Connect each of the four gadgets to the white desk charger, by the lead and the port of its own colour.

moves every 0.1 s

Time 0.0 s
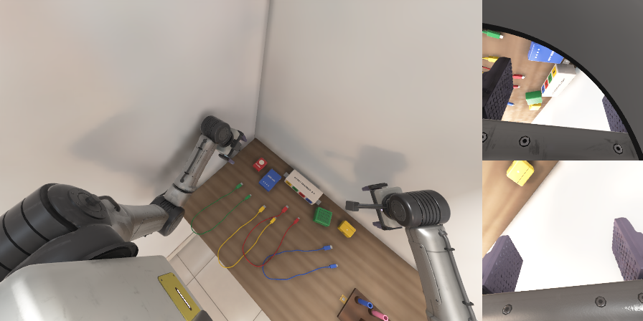C565 R602646281517596523483480596094e598616190 L495672342536593508548474584094e437659275 E545565

hold
E492500
E471502
E440503
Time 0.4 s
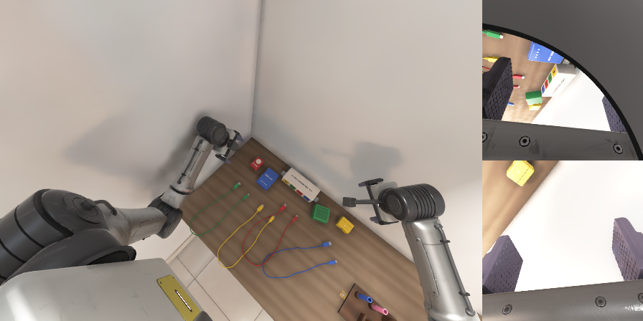C565 R599646288516596524477480595094e601616196 L489672342535593510543474586094e435658271 E542565

E407505
E378506
E358508
E347508
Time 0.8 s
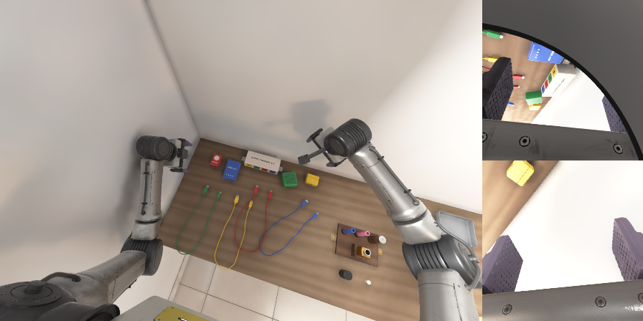C567 R561646329502596529433480572094e607616251 L438671323526593526496474597094e426658235 E512567

E348508
E359507
E381506
E411505
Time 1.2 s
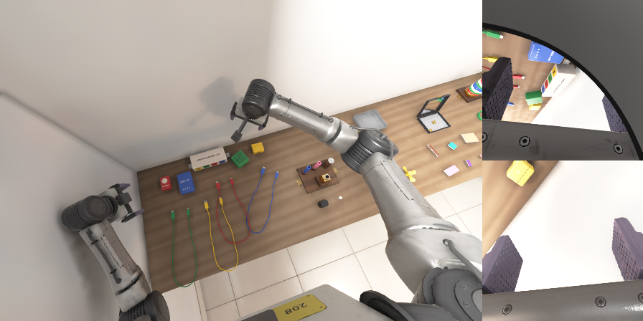C568 R499645348486596525405480523094e581615308 L400671275507593536443474578094e438658195 E479568

E447503
hold
hold
hold
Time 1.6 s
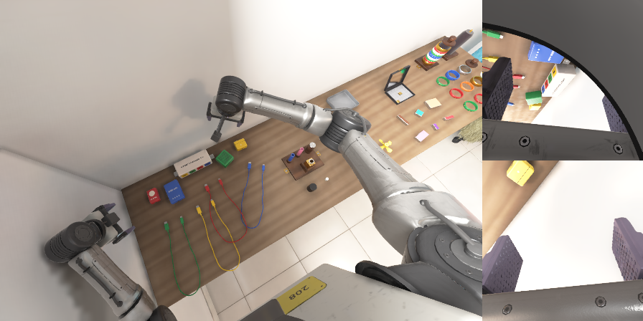C569 R484645347482596523403480511094e571615318 L396671262503593536433474570094e444658187 E471569

hold
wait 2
R502502497500503501500
R503505494499506502500
R506509489498510503500
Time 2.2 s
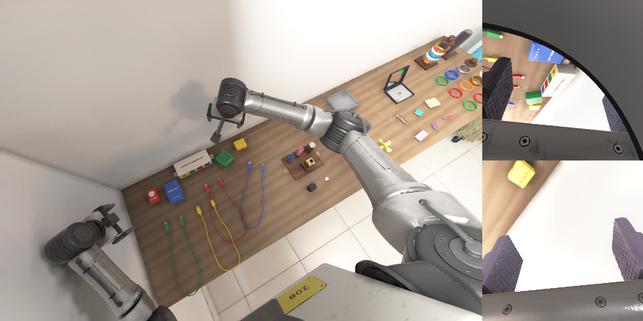C569 R485646346482596524403478515094e572616317 L396671262503593536433474570094e444658187 E471569

R508512486498513504500
R510515483497516504500
R511515483497517504500
R511515482497517505500
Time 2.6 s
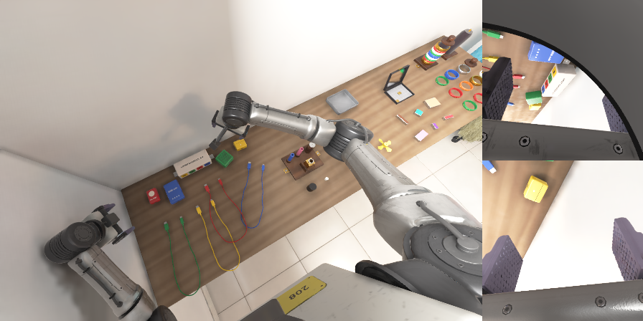C569 R489652339482595524411474536094e576622313 L396671262503593536433475570094e444658187 E471569

R511516482497517505500
R511516482497517505500
R510515482497517505500
R510515482497517505500
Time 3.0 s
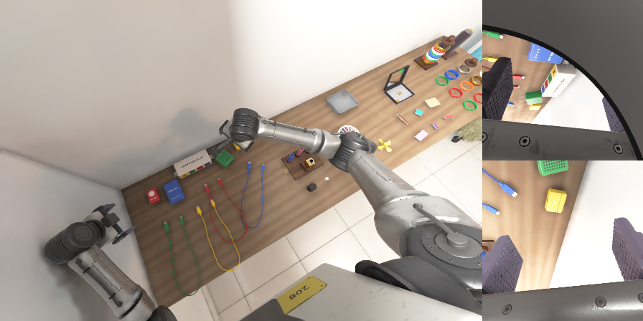C569 R493658331481595524425470558094e582629306 L396671262503593536433474570094e444658187 E471569

R511515482497518504500
R511516482497517504500
R510516482497517505500
R510515482497517505500
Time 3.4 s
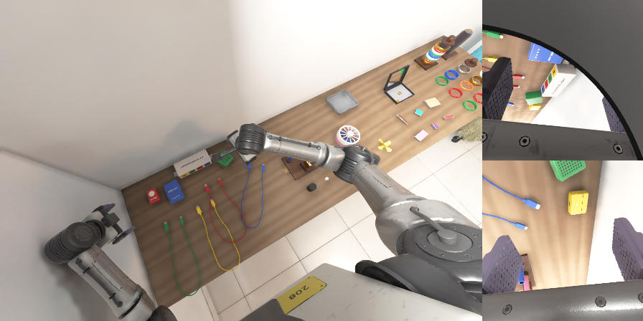C569 R498665324480595525445468577094e586635299 L396671262503593536433475570094e444658187 E471569

R511515482497517505500
R511515482497517505500
R511516482497518505500
R510516482497517504500
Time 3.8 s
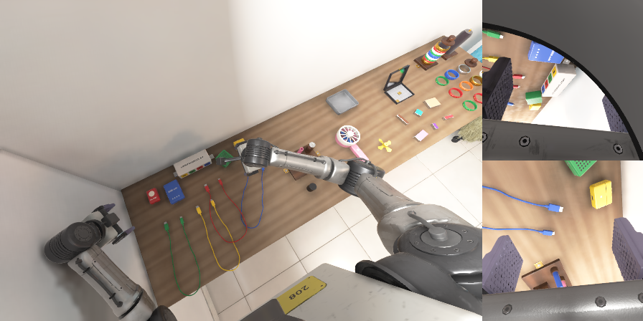C569 R503671316480594526469469590094e591640289 L396671262503593536433475570094e444658187 E471569

R510515482497517504500
R511515482497517505500
R511516481497517505500
R511516481498517505500
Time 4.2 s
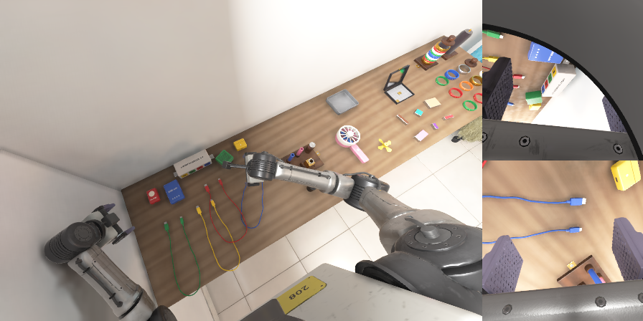C569 R507678308480594527494472596094e596645279 L396671262503593536433475570094e444658187 E471569

R510515482498517505500
R511515482497517504500
R511515482497518504500
R510515482497518505500
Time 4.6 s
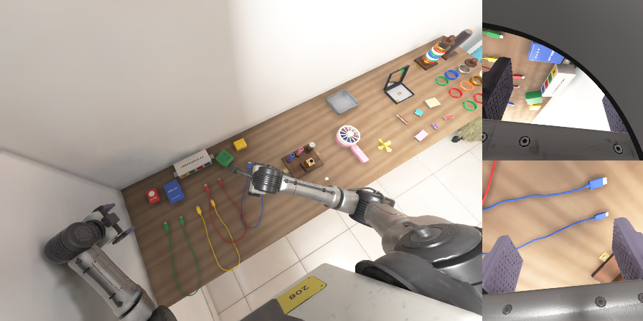C569 R512684301481594528521476595094e599649267 L396671262503593536433474570094e444658187 E471569

R510515482497517505500
R511515482497517505500
R511516482497517505500
R511516482497517505500
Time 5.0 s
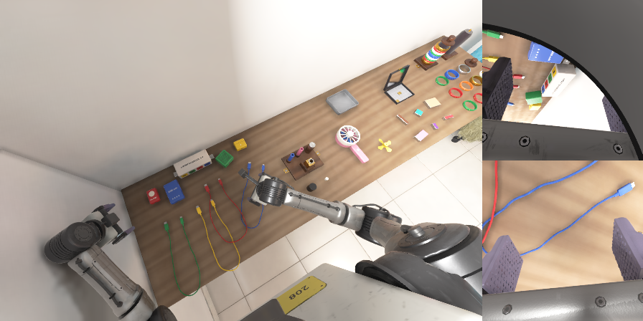C569 R516691293481594529546483587094e603651255 L396671262503593536433475570094e444658187 E471569

R511515482497517504500
R511515482497517504500
R511515482498517505500
R511515482498517505500
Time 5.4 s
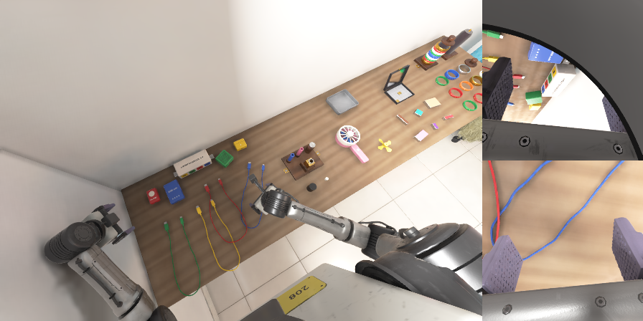C569 R521697286482594529567490573094e605651242 L396671262503593536433474570094e444658187 E471569

R511515482497517505500
R510515482497517505500
R509514484498515504500
R507511488498512503500
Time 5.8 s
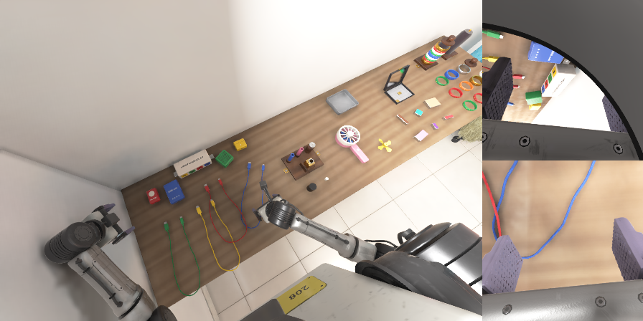C569 R525704278483594530584498555094e606650228 L396671262503593536433475570094e444658187 E471569

R504507492499508502500
R502503496
hold
hold
hold
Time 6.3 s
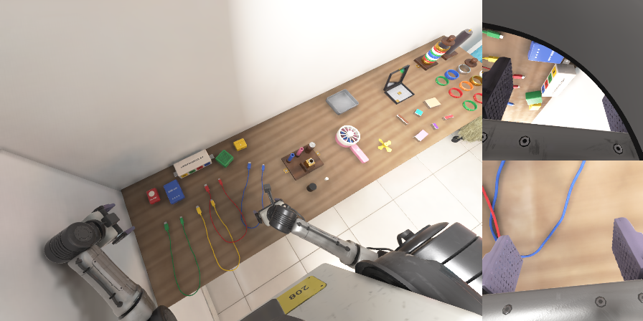C569 R527706276484594530587500549094e606650224 L396671262503593536433474570094e444658187 E471569

L502502499500502501500
L505508497499506504500
L510515494497511508500e507502487
L517522491495518511500e512503482
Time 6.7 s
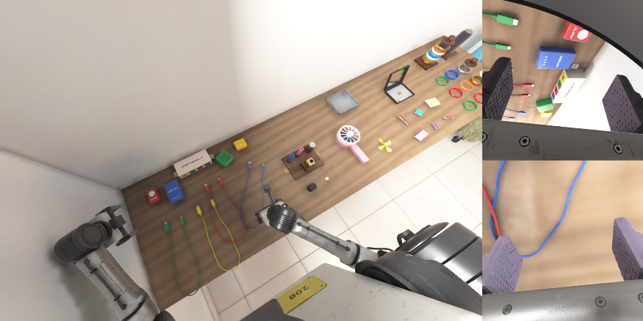C569 R527706276484594530587500549094e606650225 L399675260499594534444472578094e445658184 E471569

L524529488494524514500e516502475
L530533485494530517500e518501468
L536535481493535518500e520500463
L542535478492539518500e522498461
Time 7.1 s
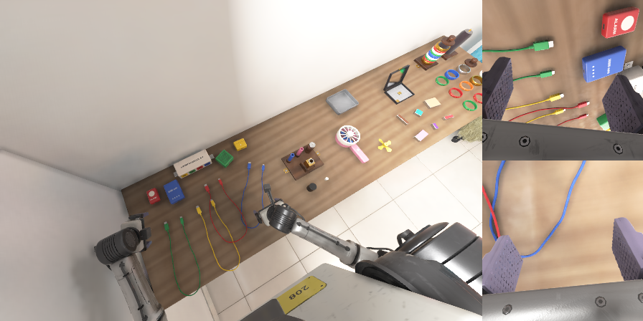C569 R527706276484594530587499549094e606650225 L412689253489596526493473596094e453659171 E471569

L546533476493542518500e523495459
L550529476493543517500e523493459
L552525475494543515500e521491461
L552520476495541513500e520489463
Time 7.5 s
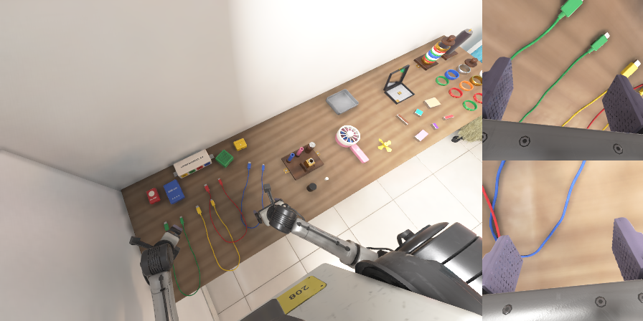C569 R527705276484594530587499549094e606650225 L434701243483595526556488582094e462656154 E471569

L548515478496536510500e518488468
L542511481497530508500e515488474
L533507485498524506500e511490479
L523504490499516504500e507493486
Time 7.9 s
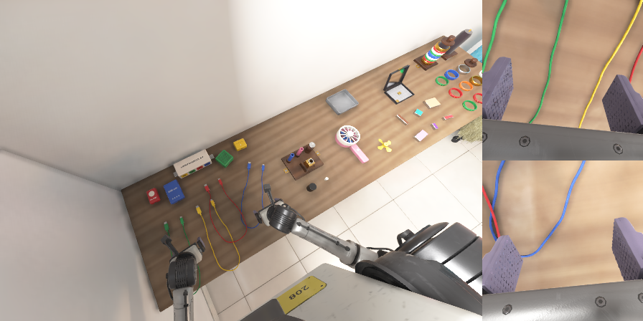C569 R527706276484594530587499549094e606650225 L450705236483594529585499552094e469651143 E471569

L512502495500508502500e503497493
L504500498500503501500e501499497
hold
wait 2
B501500502
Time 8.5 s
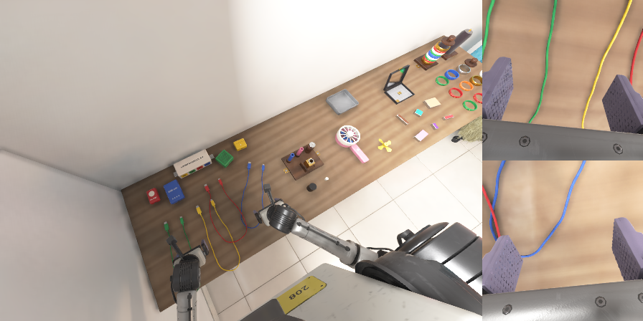C569 R527705276484594530587500549094e606650225 L452705235483594530588500548094e470650141 E471569

B506500509
B513500521
L499500502 B521500534
B529499546
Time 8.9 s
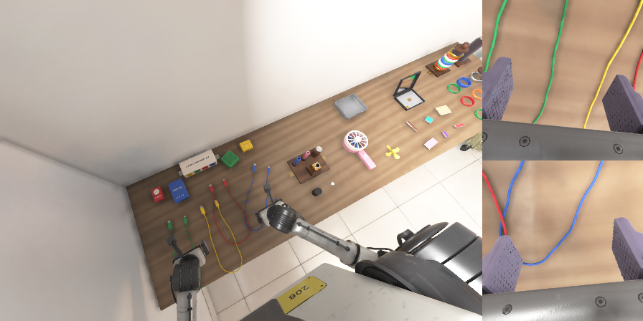C569 R527705276484594530587499549094e606650225 L452705235483594530587500548094e470650141 E471569

B536498556
B542496564
B546494570
B549491576
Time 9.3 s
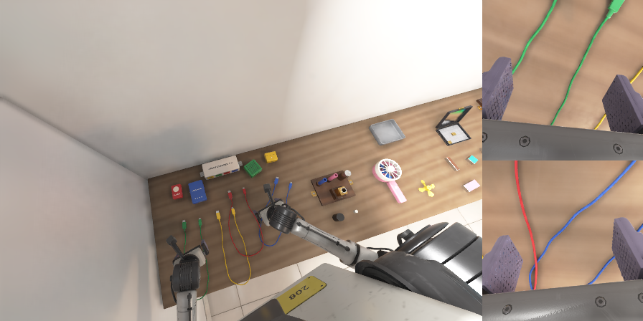C569 R527705276484594530587499549094e606650225 L452705235483594530587500548094e470650141 E471569

B550488579
B549485579
B547483577
B544481574
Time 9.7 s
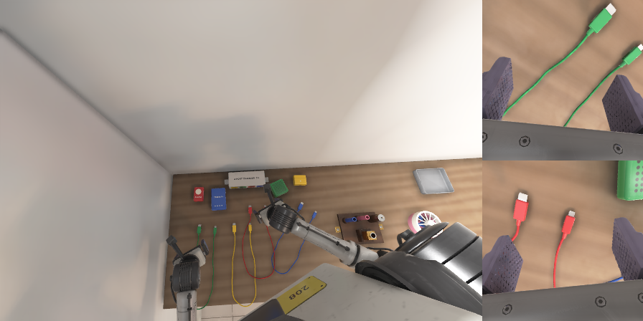C569 R527705276484594530587499549094e606650225 L452705235483594530588500548094e470650141 E471569

B539480568
B533481559
B526483550
B520486540
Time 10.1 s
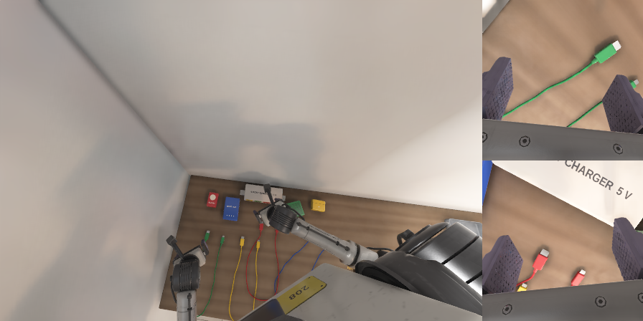C569 R527705276484594530587499549094e606650224 L452705235483594530588500548094e470650140 E471569

B513490528
B507494515
hold
hold
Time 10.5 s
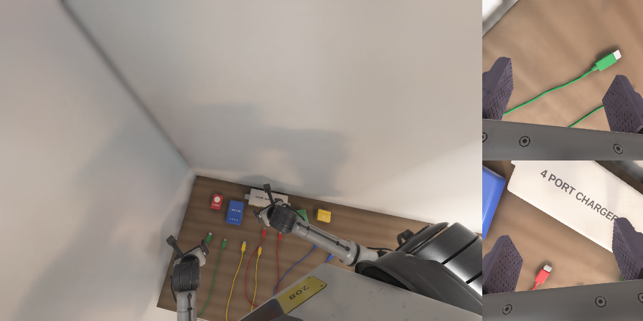C569 R527705276484594530587499549094e606650225 L452705235483594530587500548094e470650141 E471569

hold
hold
hold
hold
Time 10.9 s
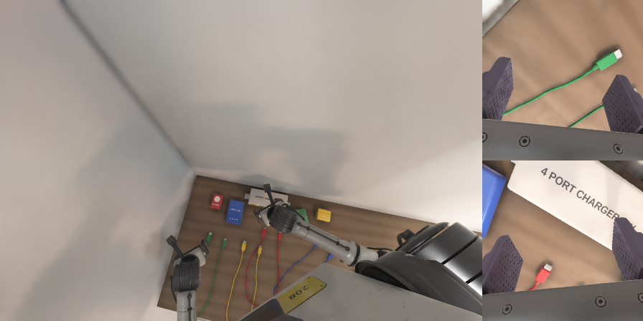C569 R527705276484594530587500549094e606650225 L452705235483594530587500548094e470650141 E471569

hold
R498501496500502500460 L501501501500502500460
R495502492500505500460 L503501503500506500460
R489503484499510500460 L505502504499510500460
R486504479499513500500 L506503505499514500460
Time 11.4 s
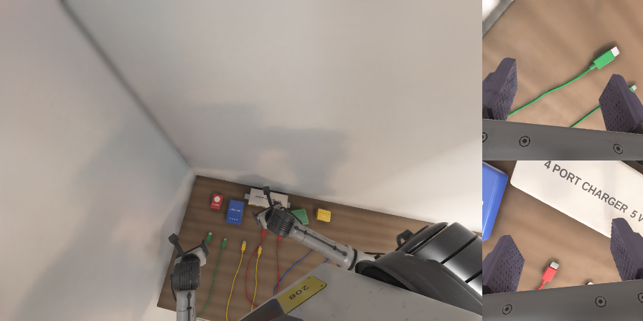C569 R525706273486594531591500542086e602650220 L454706236486594531591500541082e467650141 E471569

R484505475499515500460 L507504506499516500460
R484506474499516500460 L509504507500517500460
R483505474499516500463 L509505508500517500467
R483505473500516500500 L509505507499517500500
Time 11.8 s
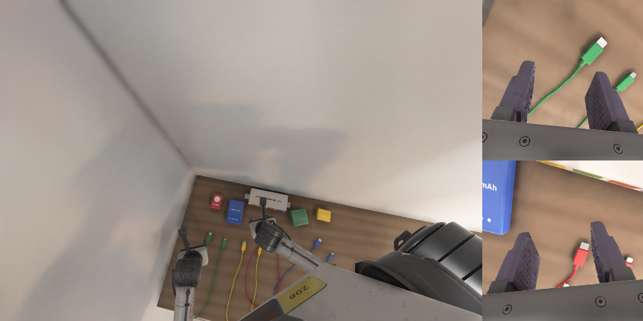C569 R518708262493595532598500520050e590651206 L457708239493594533598501518054e459651143 E471569

R483505473500516500500 L508504507499517500500
R484506473499517500500e472494474 L509504507499517499500
R484506474499517500500e472493478 L509504507499517499500
R483506474499516500500e474493480 L509504508499517500500
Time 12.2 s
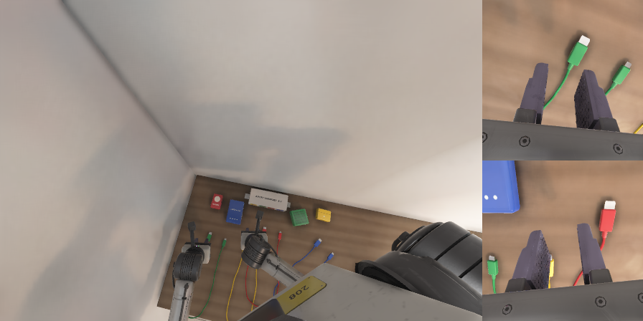C569 R511711250501595532600500496031e578648194 L461710242502595532600500493031e451652147 E471569

R483507474499513500500e482497491 L508504506499517500500
R484509475499510500500e488500498 L508504505499515500500
R488509481500507500500e494503504 L506503505500512500500
R491508486e499505509 L504502504500508499500
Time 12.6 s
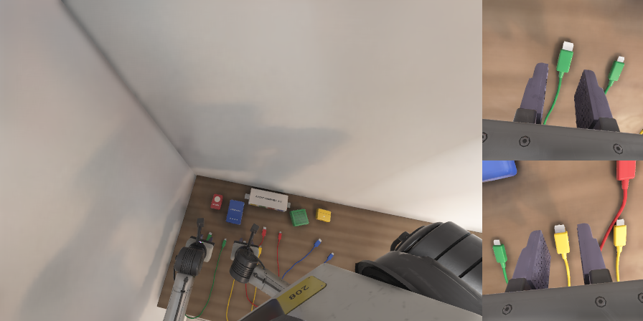C569 R504714240506595531598500480031e572647192 L464711244508595530596501472031e445653151 E471569

R496505493e502504508
Re501502504 L501500501500501500500
R500500500499500500500
hold
